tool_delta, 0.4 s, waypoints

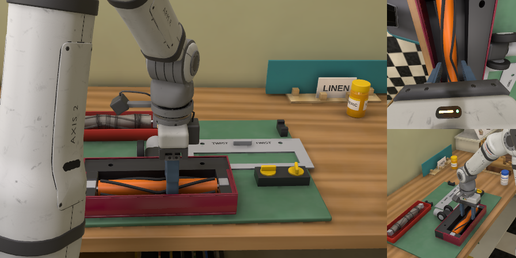R -21 529 808, 1 100 0, -8 0 100, 46. Base. Camera 587, 2 47 88, 100 -3 0

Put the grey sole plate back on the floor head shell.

R468538459500500500475 B500500500
